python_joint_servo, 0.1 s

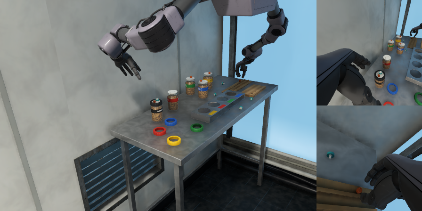R joints -13 40 61 53 -19 -5, 306 -635 53, 0 0 -100, 94 -34 0, 25, tips 15 27 124, 22 67 125, 5 67 125, -11 40 66, -27 38 59. L joints -15 64 116 100 -61 -18, 351 331 321, -32 -38 -87, -77 64 0, 96, tips 15 12 123, 26 -105 124, 5 -106 125, -16 -106 122, -40 -102 103. Torso joints 742. Base. Camera -562 1180 687, 63 -67 -39, -75 -66 -7
right.servo_j([-0.229, 0.698, 1.067, 0.925, -0.331, -0.094])
right.gripper.move(0.025)
right.move_thumb(0.015, 0.027, 0.124)
right.move_index(0.022, 0.067, 0.125)
right.move_middle(0.005, 0.067, 0.125)
right.move_ring(-0.011, 0.040, 0.066)
right.move_little(-0.027, 0.038, 0.059)
left.servo_j([-0.257, 1.122, 2.020, 1.750, -1.059, -0.319])
left.gripper.move(0.096)
left.move_thumb(0.015, 0.012, 0.123)
left.move_index(0.026, -0.105, 0.124)
left.move_middle(0.005, -0.106, 0.125)
left.move_ring(-0.016, -0.106, 0.122)
left.move_little(-0.040, -0.102, 0.103)
torso.move(0.742)
base.move(0.000, 0.000, 0.000)

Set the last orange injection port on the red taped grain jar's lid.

right.servo_j([-0.216, 0.688, 1.051, 0.930, -0.329, -0.114])
